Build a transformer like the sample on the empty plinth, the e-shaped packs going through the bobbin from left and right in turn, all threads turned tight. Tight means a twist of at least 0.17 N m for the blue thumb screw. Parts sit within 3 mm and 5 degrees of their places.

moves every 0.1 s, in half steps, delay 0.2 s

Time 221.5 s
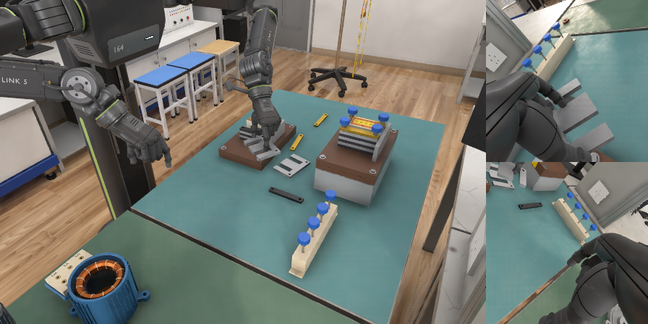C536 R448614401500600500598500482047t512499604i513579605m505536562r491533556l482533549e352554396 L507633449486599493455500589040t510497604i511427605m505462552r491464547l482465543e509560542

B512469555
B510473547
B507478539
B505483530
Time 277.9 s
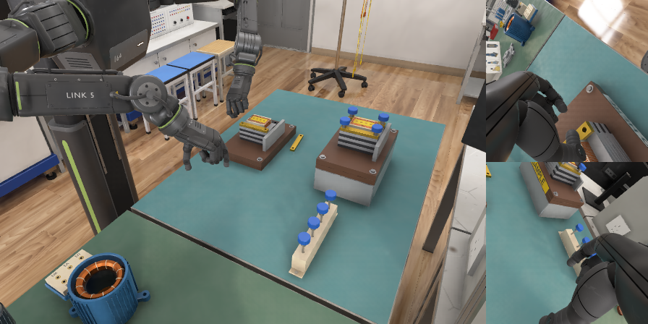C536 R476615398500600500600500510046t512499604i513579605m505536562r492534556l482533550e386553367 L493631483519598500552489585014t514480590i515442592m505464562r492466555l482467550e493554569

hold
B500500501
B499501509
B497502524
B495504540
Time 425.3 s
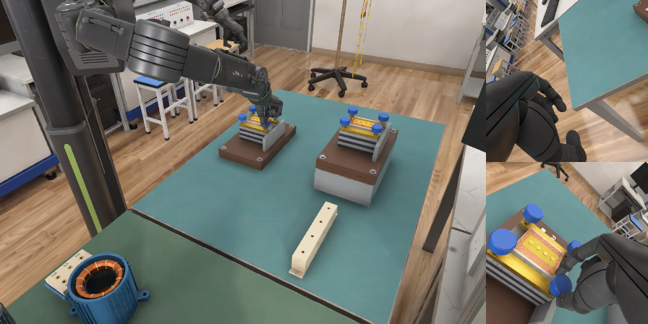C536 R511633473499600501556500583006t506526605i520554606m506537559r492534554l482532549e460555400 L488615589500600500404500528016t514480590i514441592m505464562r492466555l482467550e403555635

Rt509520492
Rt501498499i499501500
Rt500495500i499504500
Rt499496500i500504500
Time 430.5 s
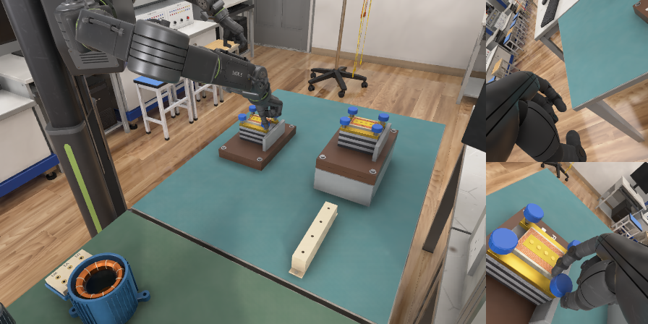C536 R511633473499600501556500583002t501529604i526551605m506537559r492534554l482532549e460555400 L488615589500600500404500528016t514480590i514441592m505464562r492466555l482467550e403555635

Rt514512497i492486494
Rt514514495i492485493
hold
Rt513517493
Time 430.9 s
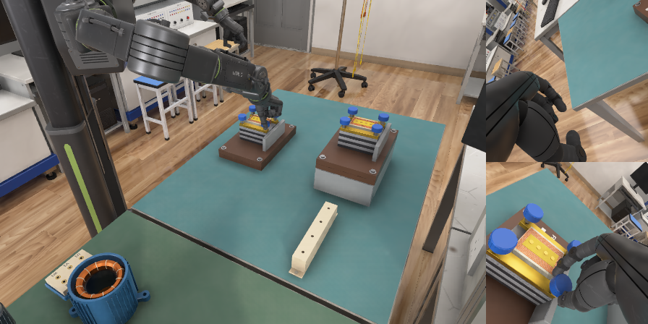C536 R511633473499600501556500583004t504528605i524552606m506537559r492534554l482532549e460555400 L488615589500600500404500528016t514480590i514441592m505464562r492466555l482467550e403555635

Ri496482493
Rt511519492
hold
Rt502499500i498501500
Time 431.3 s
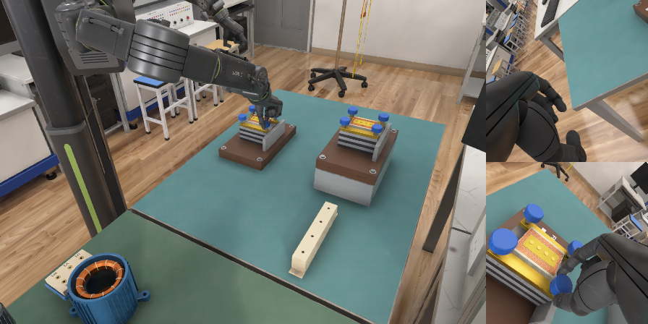C536 R511633473499600501556500583008t509525605i518555606m506537559r492534554l482532549e460555400 L488615589500600500404500528016t514480590i514441592m505464562r492466555l482467550e403555635

Rt500496500i499504500
Rt499495500i500504500
Rt495497500i503502500
Rt490500500i509499500
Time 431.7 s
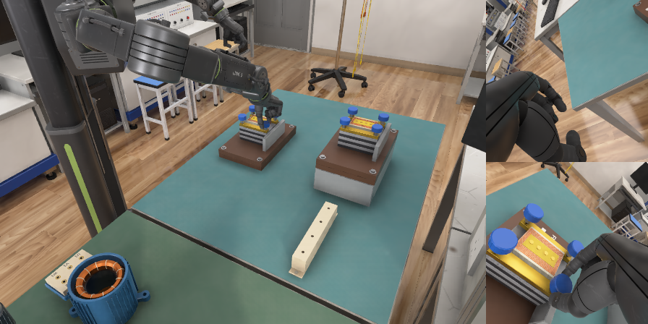C536 R511633473499600501556500583012t513523605i513558606m506537559r492534554l482532549e460555400 L488615589500600500404500528016t514480590i514441592m505464562r492466555l482467550e403555635

Rt487505500i513495500
Rt488507500i511494500
Rt496509499i504492499
Rt507514498i496487497
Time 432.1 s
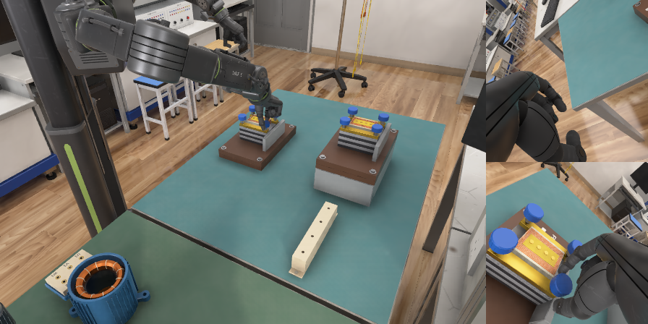C536 R511633473499600501556500583014t504521605i522559606m506537559r492534554l482532549e460555400 L488615588500600500404500528016t514480590i514441592m505464562r492466555l482467550e403555635

Rt513517497i491482494
Rt515511498i492485495
Rt515511498
Rt515512497i495486494
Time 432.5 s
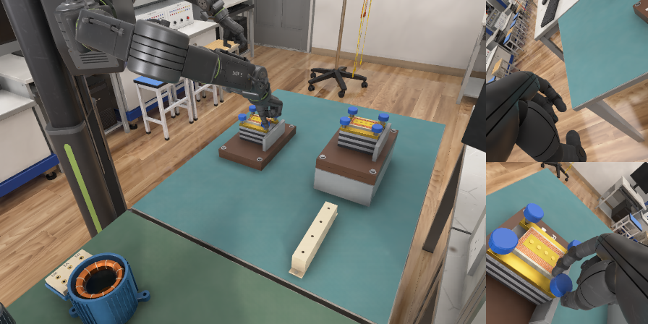C536 R511633473499600501556500583001t501530604i525551606m506537559r492534554l482532549e460555400 L488615589500600500404500528016t514480590i514441592m505464562r492466555l482467550e403555635

Rt514513496i494485494
Rt514515495i494484493
Rt514516494
Rt513518493
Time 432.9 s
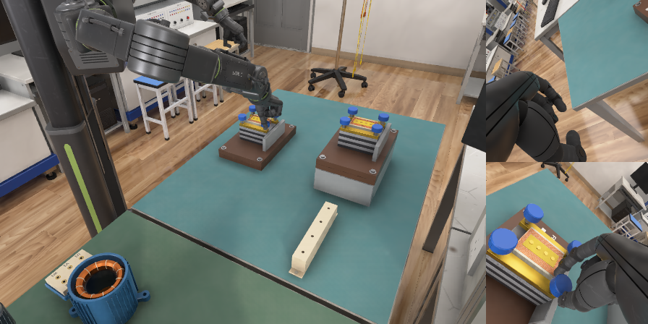C536 R511633473499600501556500583004t504528605i522553606m506537559r492534554l482532549e460555400 L488615589500600500404500528016t514480590i514441592m505464562r492466555l482467550e403555635

R499500499i497481493
hold
Rt505499500i496500500
Rt503497500i499503500
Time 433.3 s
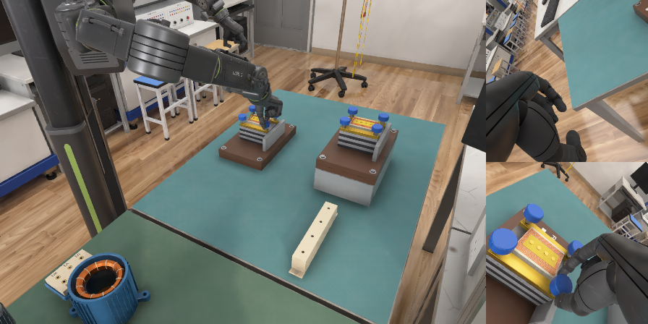C536 R511633473499600501556500583008t508525604i516555606m506537559r492534554l482532549e460555400 L488615589500600500404500528016t514480590i514441592m505464562r492466555l482467550e403555635

Rt502496499i500504499
Rt499497499i502503499
Rt493499500i507501500
Rt488503500i512497500
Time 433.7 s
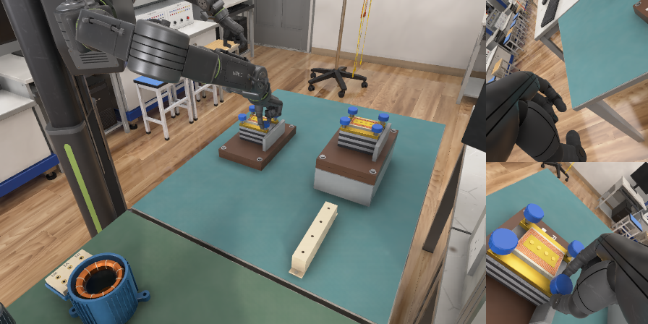C536 R511633473499600501556500583013t512522605i512559606m506537559r492534554l482532549e460555400 L488615589500600500404500528016t514480590i514441592m505464562r492466555l482467550e403555635

Rt487506500i512494500
Rt493508500i507492500
Rt502511499i499489498
Rt511516498i493484496
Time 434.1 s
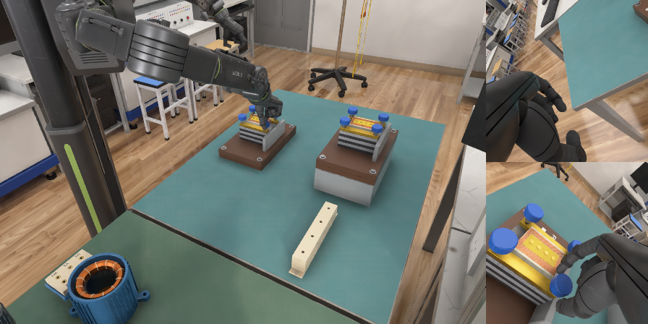C536 R511633473499600501556500583011t501523604i524557606m506537559r492534554l482532549e460555400 L488615588500600500404500528016t514480590i514441592m505464562r492466555l482467550e403555635

Rt514517496i492482493
Rt515511498i493486495
hold
Rt515512497i492486494
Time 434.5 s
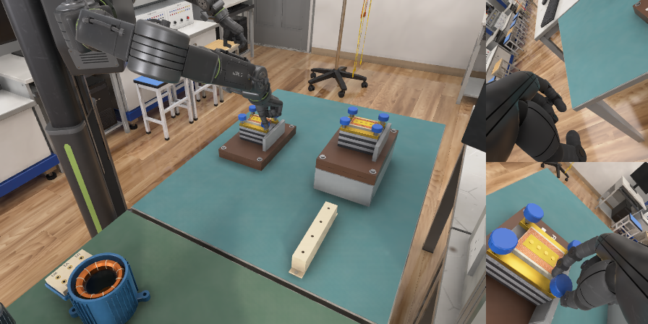C536 R511633473499600501556500583001t501530604i526550605m506537559r492534554l482532549e460555400 L488615588500600500404500528016t514480590i514441592m505464562r492466555l482467550e403555635

Rt515514495i493485493
Rt515515494
Rt515516494i494484493
Rt515517493
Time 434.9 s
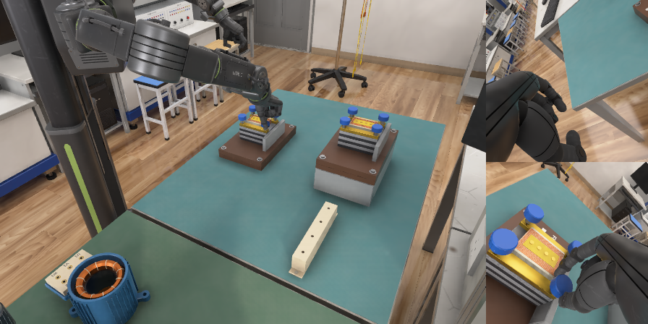C536 R511633473499600501556500583004t503528604i521553606m506537559r492534554l482532549e460555400 L488615589500600500404500528016t514480590i514441592m505464562r492466555l482467550e403555635

hold
hold
Rt506498500i497502500
Rt506495500i498505500
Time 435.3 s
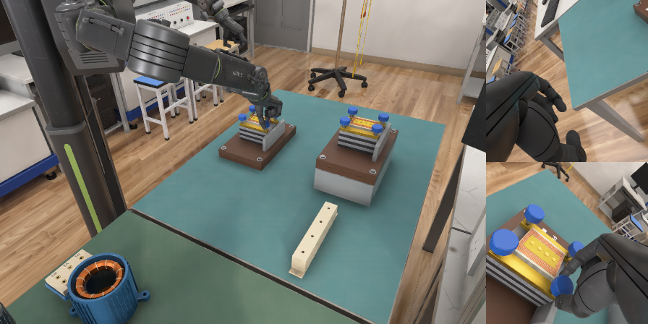C536 R511633473499600501556500583008t507525604i515555606m506537559r492534554l482532549e460555400 L488615589500600500404500528016t514480590i514441592m505464562r492466555l482467550e403555635

Rt504495500i499505500
Rt497498500i504502500
Rt490502500i510498500
Rt487506500i513495500
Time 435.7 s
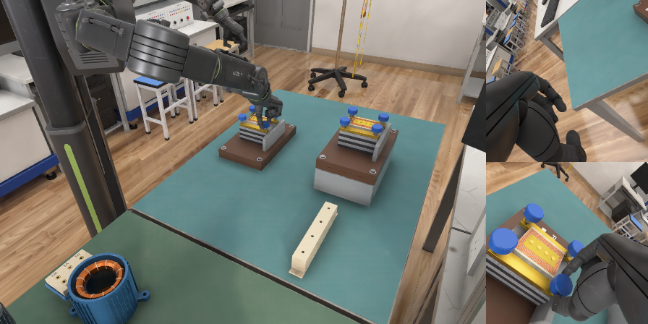C536 R511633473499600501556500583015t512520604i513560606m506537559r492534554l482532549e460555400 L488614588500600500404500528016t514480590i514441592m505464562r492466555l482467550e403555635

Rt490507500i510493500
Rt498509500i502491499
Rt508514499i495486497
Rt513517497i491482494
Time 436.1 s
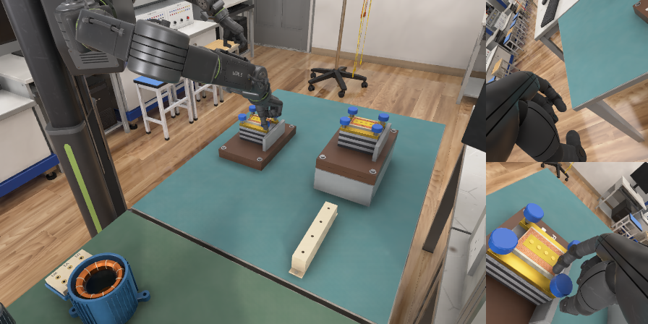C536 R511633473499600501556500583007t499526604i527554606m506537559r492534554l482532549e460555400 L488615589500600500404500528016t514480590i514441592m505464562r492466555l482467550e403555635

Rt515512498i492486495
hold
Rt515512497i494486494
Rt515514496
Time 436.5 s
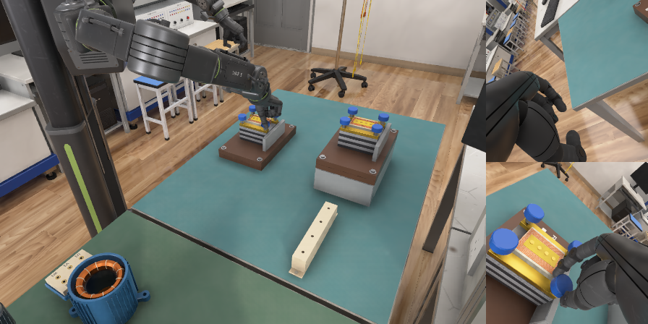C536 R511633473499600501556500583002t501529604i523551606m506537559r492534554l482532549e460555400 L487614589500600500404500528016t514480590i514441592m505464562r492466555l482467550e403555635

Rt516515495i495485493
Rt516516494i494484493
Rt516516494
hold
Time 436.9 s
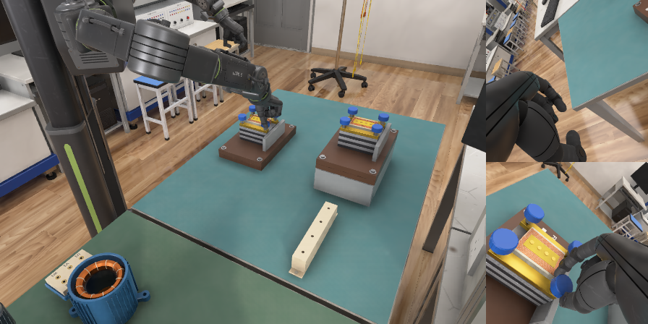C536 R511633473499600501556500583004t502528604i522552606m506537559r492534554l482532549e460555400 L488615589500600500404500528016t514480590i514441592m505464562r492466555l482467550e403555635

Rt515518493
Rt511517494i498483494
Rt510508498i497493497
Rt509497500i496503499
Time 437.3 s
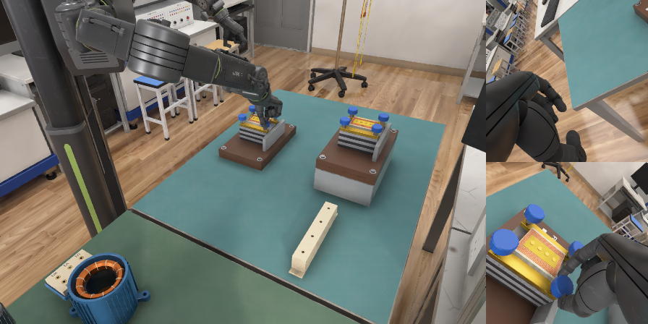C536 R511633473499600501556500583007t504526603i517554606m506537559r492534554l482532549e460555400 L488615589500600500404500528016t514480590i514441592m505464562r492466555l482467550e403555635

Rt509494501i497506500
hold
hold
hold
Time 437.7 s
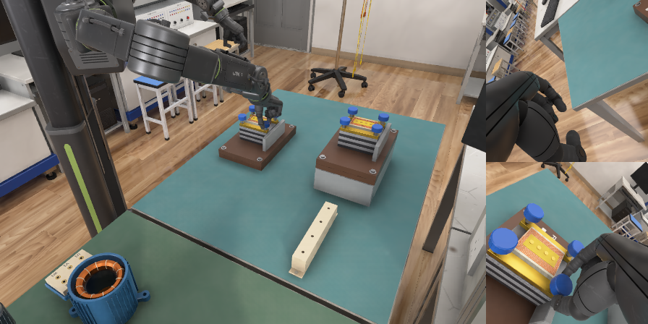C536 R511633473499600501556500583014t511521604i512559606m506537559r492534554l482532549e460555400 L488615588500600500404500528016t514480590i514441592m505464562r492466555l482467550e403555635

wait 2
Rt500499500i500499499m500500502r500500501l500500501
Rm500499503r500500502
Rt500502500i500496500m500500503l500501501
R499500501499500499500t500505500i500496500
Ri500495500
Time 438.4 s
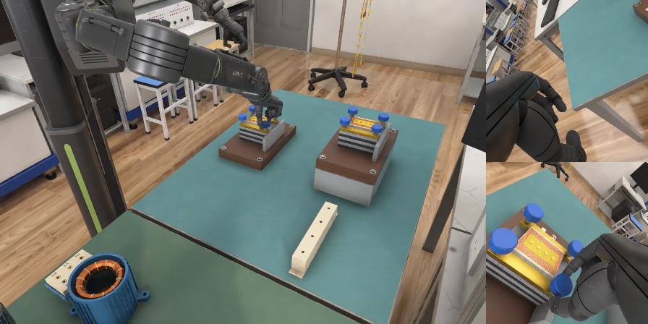C536 R511633473499600501556500583016t512519604i512560605m506536561r492534555l482532549e460555400 L488615588500600500404500528016t514480590i514441592m505464562r492466555l482467550e403555635

R500500500499498499500t500504500i500499500
Rt501504499i501495499
Rt502517494i503482494m500500498r500500498l500500498
Rt503529488i505471487m500500497
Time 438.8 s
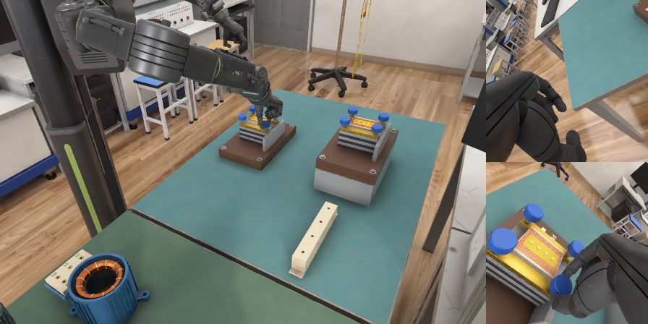C536 R511633473500600500556500583012t512522605i512557606m506536562r492534556l482533550e460555400 L488615589500600500404500528016t514480590i514441592m505464562r492466555l482467550e403555635

Rt504532485i506468484r500500497l501500498
R497498500500502500500t504532485i506468484m500500497l501501498
R497498500500512500500r500500498
R496500501500526500500m500500497r500500498l500500498
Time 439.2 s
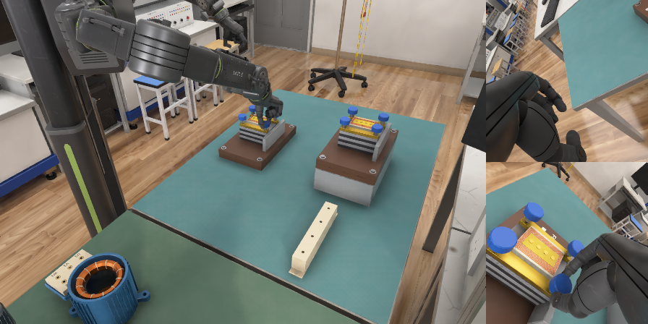C536 R511633473500600500555500583009t513524604i513555605m506536559r492534553l482533548e460555400 L488615588500600500404500528016t514480590i514441592m505464562r492466555l482467550e403555635

R496500501500536500500r500500498l500500498
R496500501500542500500
R497498500501544499500m500500497r500500498l500500498
R497498500500546497500
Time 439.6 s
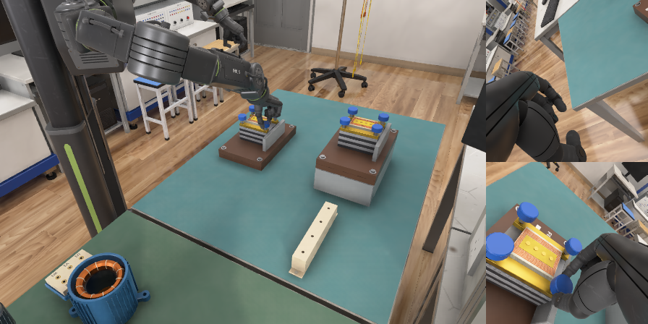C536 R511633473500600500566500575008t510525604i513555605m506536556r492534551l482534545e460555400 L488615589500600500404500528016t514480590i514441592m505464562r492466555l482467550e403555635

R499498501500546497500t510532484r500500498l500501498
R499498501499546499500
R500498500500546500500m500501499r499501499
R500498500501544499500
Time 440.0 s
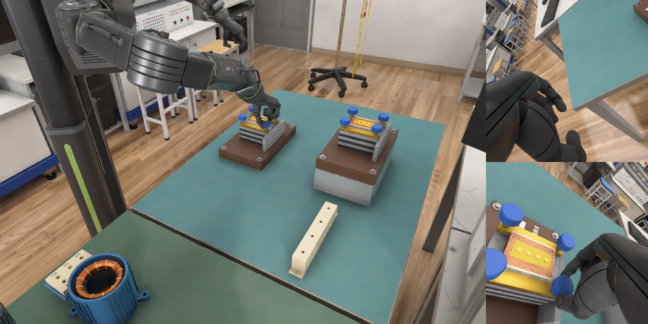C536 R511633473500600500582500557008t506525603i514555605m506537554r492534549l482534543e459559399 L488615589500600500404500528016t514480590i514441592m505464562r492466555l482467550e403555635

R500498500501534499500t515532484r500501499
hold
hold
Rt517533484i505471485r499501499
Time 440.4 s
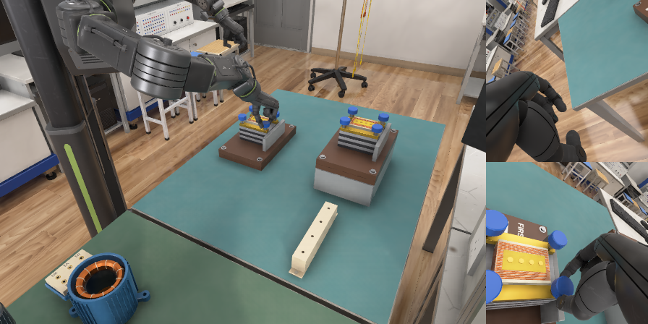C536 R511633474500600500592500538008t505524603i514553605m506537553r492535548l482535543e459562400 L488615589500600500404500528016t514480590i514441592m505464562r492466555l482467550e403555635

hold
hold
R499498499500514500500t517534483r500501500
R499498499500526500500
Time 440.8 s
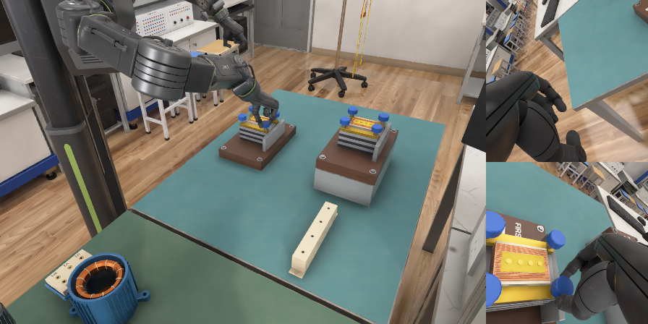C536 R511633474500600500593500537009t506524604i514554605m506538553r491535547l482535543e459563400 L488615589500600500404500528016t514480590i514441592m505464562r492466555l482467550e403555635

R497498500500538500500
R497498503500542500500t516534483i506472486e518510521
R497498503500544500500
R497498503500542500500
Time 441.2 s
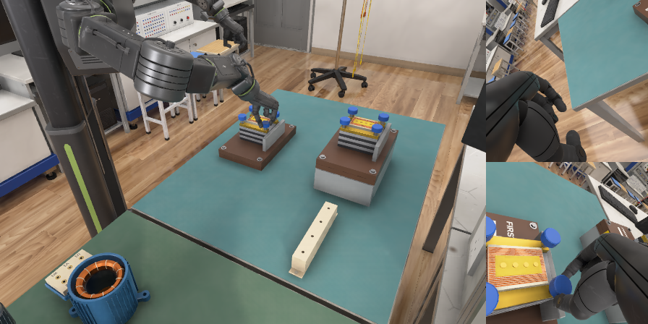C536 R511633473500600500597500524009t508524604i513554605m506537553r491536547l482535543e460564401 L488614588500600500404500528016t514480590i514441592m505464562r492466555l482467550e403555635

R497498503500530500500
R497498503500518500500t517534482
hold
hold
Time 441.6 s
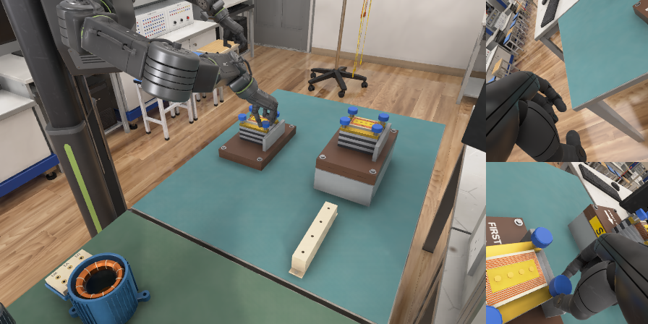C536 R512633473500600500600500505009t508524604i513554605m506537553r491536547l482535543e463565404 L488614588500600500404500528016t514480590i514441592m505464562r492466555l482467550e403555635

hold
R499498501500500500500
hold
hold
Rt517534482i506473487
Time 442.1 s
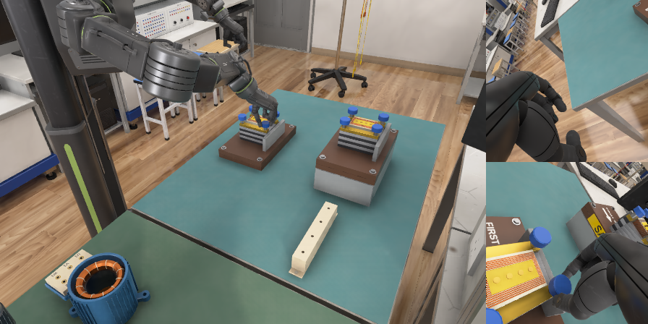C536 R512633473500600500600500503009t509524604i513554605m506537553r491536547l482535543e463565404 L488614588500600500404500528016t514480590i514441592m505464562r492466555l482467550e403555635

Rt513530486i505476490
Rt507513496i502489497
Rt499500500i500501500
Rt500499500
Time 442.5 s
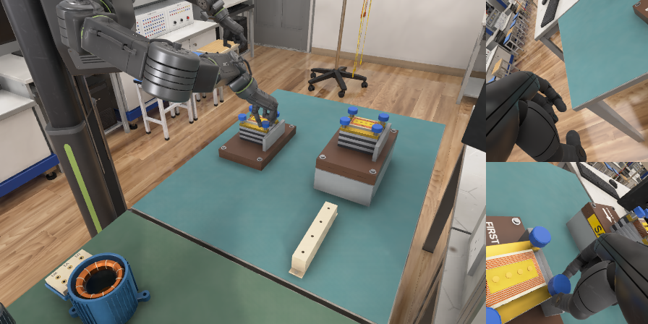C536 R512633473500600500600500504009t510524604i513554605m506537553r491536547l482535543e463565404 L488614588500600500404500528016t514480590i514441592m505464562r492466555l482467550e403555635

Rt501499500i500502500
Rt502499500i500502500
Rt502496500i500504500
Rt503493500i500507500m500499504r500500503l500498502
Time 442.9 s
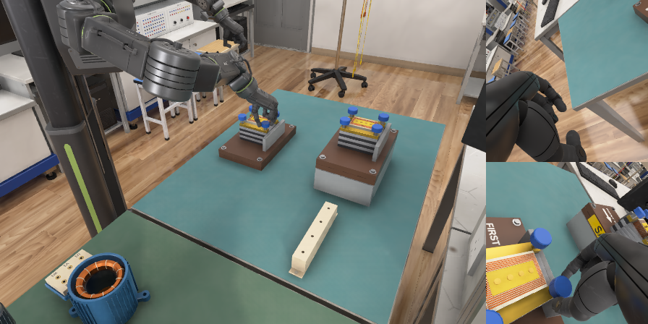C536 R512633473500600500600500503014t508521604i513556605m506537553r491536547l482535543e463565404 L488615589500600500404500528016t514480590i514441592m505464562r492466555l482467550e403555635

Rt503495500i500505500m500500505r500498505l500498505
Rt502498500m499500506r500499503l500499503
Rm499500505r500498503l500500502
R497490500m500500504r500498503l500500501
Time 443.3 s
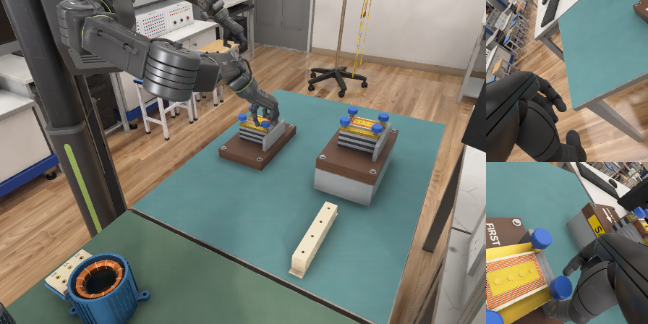C536 R512633473500600500600500503022t512515604i513562605m506537557r491535551l482533546e463565404 L488615589500600500404500528016t514480590i514441592m505464562r492466555l482467550e403555635

R496478501m500500503
R499472504500498500500r500500502l501500501
R501470507500492500500l501500501
R504474513500476500500r500501501l501500501
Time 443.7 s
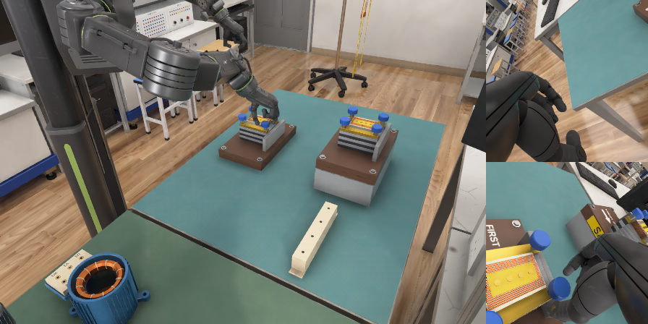C536 R511631473500600500600500503022t512515604i513563605m505537562r492533554l482533547e463565404 L488615589500600500404500528016t514480590i514441592m505464562r492466555l482467550e403555635

R510476518500458500500l500500501
R514478526500442500500l500500502
R520480531500432500500e503476500
R522484534501424499500e507470504
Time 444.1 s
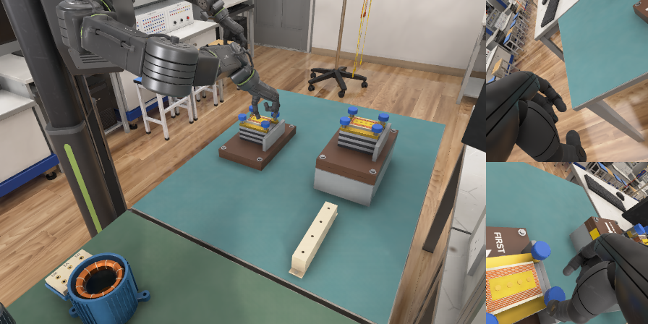C536 R512627476500600500599500517022t512515604i513563605m505537562r492534555l482533549e463563403 L488615589500600500404500528016t514480590i514441592m505464562r492466555l482467550e403555635

R524492538500416500500
R524500538501416499500
R522506537501422499500
R520514528503438497500
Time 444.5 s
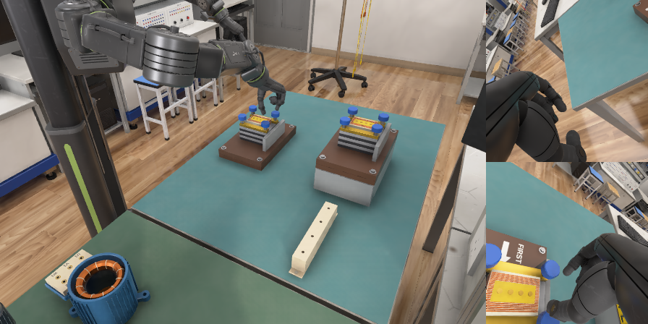C536 R516625481499600499583501555022t512515604i513563605m505537562r492534555l482533550e464559404 L488615588500600500404500528016t514480590i514441592m505464562r492466555l482467550e403555635

R514522520503454497500
R510528513501470499500
R503532506
R500526503500492500500
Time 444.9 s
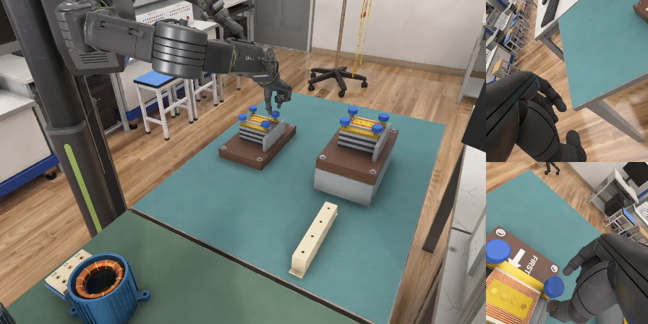C536 R519628486500600500560500580022t512515604i513563605m505537562r492534555l482533550e467557408 L488615589500600500404500528016t514480590i514441592m505464562r492466555l482467550e403555635

hold
hold
hold
hold
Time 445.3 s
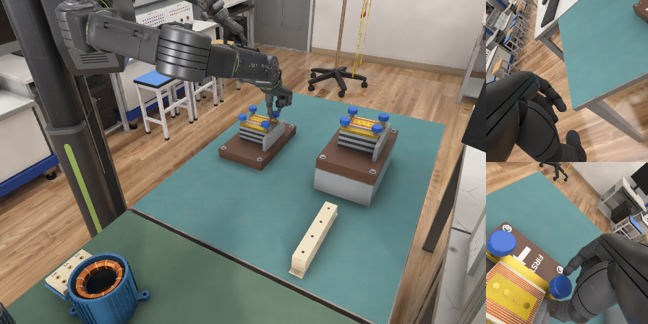C536 R520632487500600500556500583022t512515604i513563605m505537562r492534555l482533550e468559410 L488615589500600500404500528016t514480590i514441592m505464562r492466555l482467550e403555635

Rt501504500i500496500
hold
Rt500504500i500496500
Rt500504500i500496500
Ri500496500
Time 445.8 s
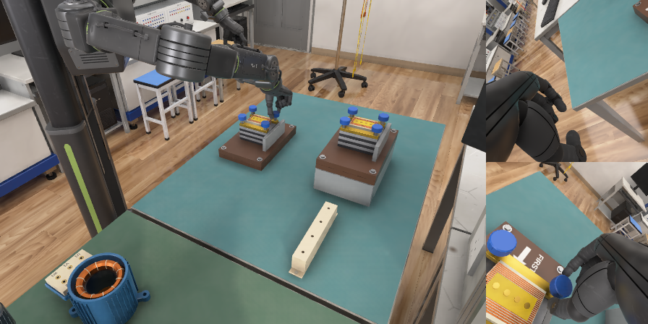C536 R520632487500600500556500583017t513518604i513560605m505537562r492534555l482533550e468559410 L488615589500600500404500528016t514480590i514441592m505464562r492466555l482467550e403555635

Rt500503500i500496500
Rt500503500i500496500
Rt500501500i500498500
Rt501508498i501492498m500500499r500500499l500500499
Rt501514496i502485495m500500497r500500497l501500498
Rt501517495i502483494
Rt501517495i502482494m500500497l501500498
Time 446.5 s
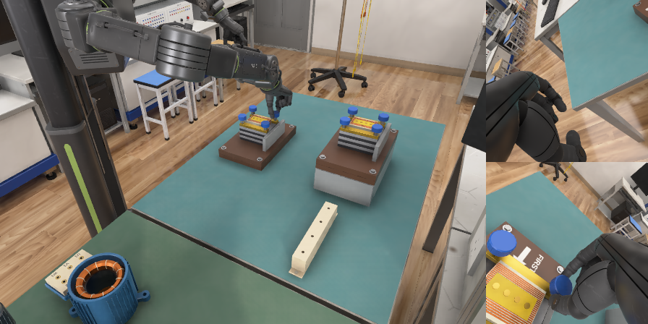C536 R520632487500600500556500583011t513523604i513555605m505537561r492534554l482533549e468559410 L488615589500600500404500528016t514480590i514441592m505464562r492466555l482467550e403555635

Ri503483494m500500497r500500498l500500498
Rr500500498l500500498
Rm500500497r500500498l500500498
hold
Rt502517495m500500498r500500498l500501498
Rm500500498r500500498
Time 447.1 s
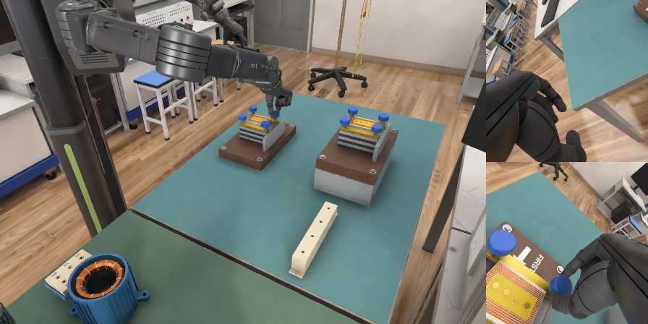C536 R520632487500600500556500583010t513523604i514555605m505537556r492534551l482533546e468559410 L488615589500600500404500528016t514480590i514441592m505464562r492466555l482467550e403555635

hold
hold
Rm500501499r500501499l500501499
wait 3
Rr500501499
hold
hold
Rt501513496i501488496m500500501r500499501l500500501
Rt500498500i500502500m500500502r500499502
Rt499495500i501505500r500499502l500499502
Rt495497500i506503500m500500502r500500502
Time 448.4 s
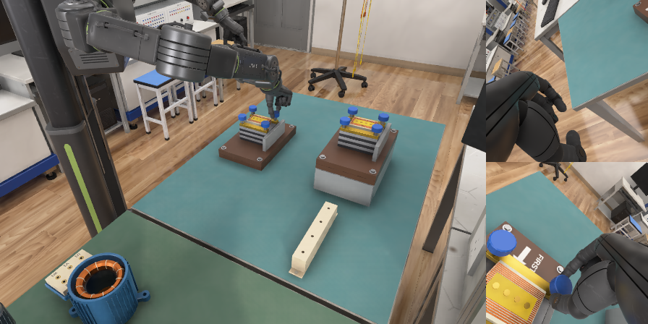C536 R520632487500600500556500583011t513523604i513555605m505538553r492535548l482535544e468559410 L488615589500600500404500528016t514480590i514441592m505464562r492466555l482467550e403555635

R499500499t489501500i510499500m500500502r500500502
Rt487505500i513495500l501500501
Rt490507500i509493500m500500502
Rt499510500i502491499r500500501l500500501
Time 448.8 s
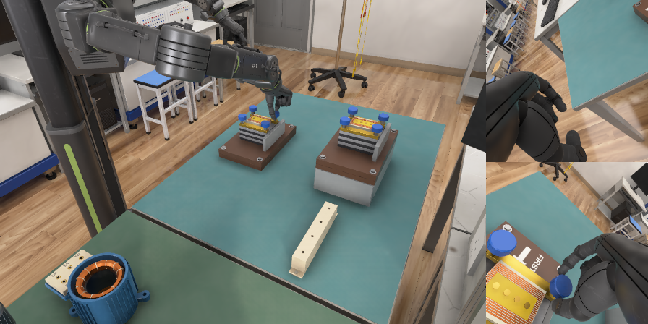C536 R520632487500600500556500583015t505520604i522558605m505538556r492534550l482534545e468559410 L488615589500600500404500528016t514480590i514441592m505464562r492466555l482467550e403555635

Rt508514499i494486497r500500501l500500501
Rt513517497i490483494
Rt516511498i492487495r500500501
Rm500500501l500500501
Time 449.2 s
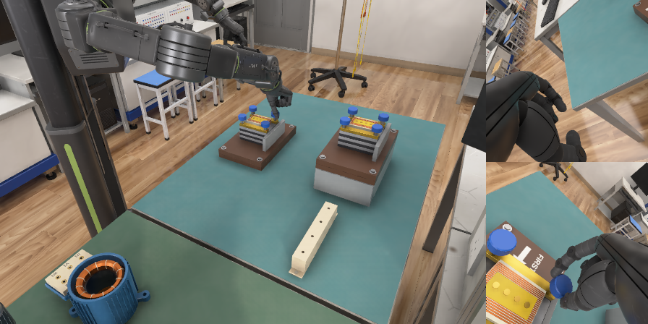C536 R520632487500600500556500583002t500528604i526549605m505538558r492534551l482534546e468559410 L488615589500600500404500528016t514480590i514441592m505464562r492466555l482467550e403555635

Rt515512497
Rt514514496i493486493
Rt514516494i493485492
hold
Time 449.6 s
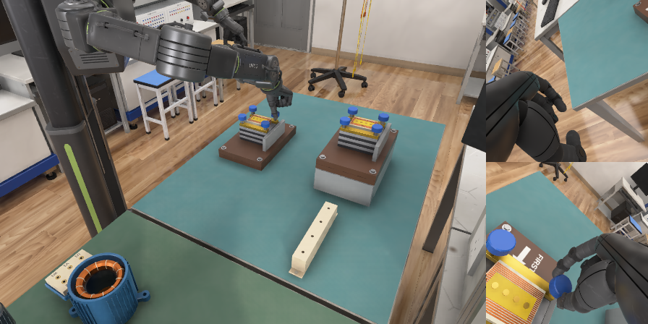C536 R520632487500600500556500583005t504526605i524550605m505538558r492534552l482534547e468559410 L488615589500600500404500528016t514480590i514441592m505464562r492466555l482467550e403555635

Rt513518493i495483493
Rt512519493
hold
Rt504499500i495501500
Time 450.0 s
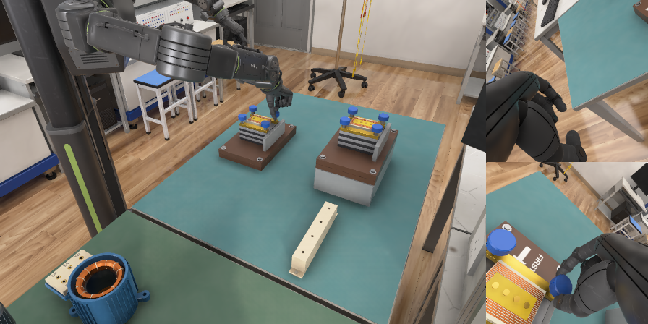C536 R520632487500600500556500583009t509524605i518553605m505538558r492534552l482534547e468559410 L488615589500600500404500528016t514480590i514441592m505464562r492466555l482467550e403555635

Rt503497499i496504499
Rt502496499i497505499
Rt498497500i503503500r500500501
Rt491499500i509500500
